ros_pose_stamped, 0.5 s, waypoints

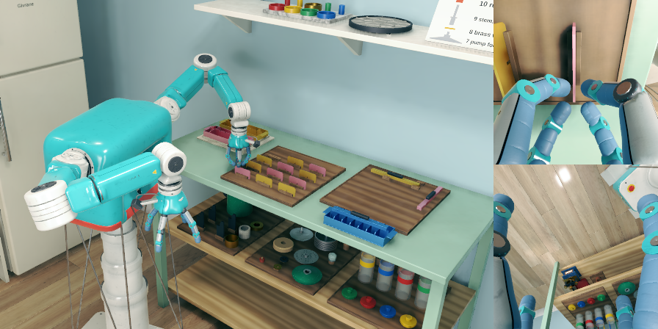R 391 -315 206, 0 0 -100, 0 100 0, 126, tips 0 -73 123, 72 0 123, 0 72 123, -72 0 123. L 289 410 62, -1 0 -100, 46 -89 0, 18, tips 0 16 123, 16 0 123, 0 -16 123, -16 0 123. Base. Camera 989 -1382 1006, -31 84 -44, 93 36 2
right_pose: {position: {x: 0.3907, y: -0.3147, z: 0.2059}, orientation: {x: -0.001, y: 1.000, z: 0.001, w: 0.000}}
right_gripper: {position: 0.1261}
right_thumb: {thumb_x: 0.0000, thumb_y: -0.0726, thumb_z: 0.1232}
right_index: {index_x: 0.0724, index_y: 0.0000, index_z: 0.1233}
right_middle: {middle_x: 0.0000, middle_y: 0.0724, middle_z: 0.1233}
right_ring: {ring_x: -0.0724, ring_y: 0.0000, ring_z: 0.1233}
left_pose: {position: {x: 0.2888, y: 0.4096, z: 0.0625}, orientation: {x: 0.972, y: 0.237, z: -0.003, w: 0.002}}
left_gripper: {position: 0.0179}
left_thumb: {thumb_x: 0.0000, thumb_y: 0.0158, thumb_z: 0.1227}
left_index: {index_x: 0.0159, index_y: 0.0000, index_z: 0.1228}
left_middle: {middle_x: 0.0000, middle_y: -0.0155, middle_z: 0.1228}
left_ring: {ring_x: -0.0161, ring_y: 0.0000, ring_z: 0.1227}
base: {forward: 0.0000, left: 0.0000, turn_left: 0.000}

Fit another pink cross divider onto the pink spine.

right_pose: {position: {x: 0.3907, y: -0.3145, z: 0.2059}, orientation: {x: -0.001, y: 1.000, z: 0.000, w: 0.000}}
right_middle: {middle_x: 0.0000, middle_y: 0.0723, middle_z: 0.1233}
right_ring: {ring_x: -0.0723, ring_y: 0.0000, ring_z: 0.1233}
left_pose: {position: {x: 0.2884, y: 0.4119, z: 0.0450}, orientation: {x: 0.971, y: 0.238, z: -0.003, w: 0.001}}
left_gripper: {position: 0.0063}
left_thumb: {thumb_x: 0.0000, thumb_y: 0.0092, thumb_z: 0.1227}
left_index: {index_x: 0.0089, index_y: 0.0000, index_z: 0.1230}
left_middle: {middle_x: 0.0000, middle_y: -0.0085, middle_z: 0.1229}
left_ring: {ring_x: -0.0100, ring_y: 0.0000, ring_z: 0.1229}
base: {forward: -0.0001, left: 0.0000, turn_left: 0.000}
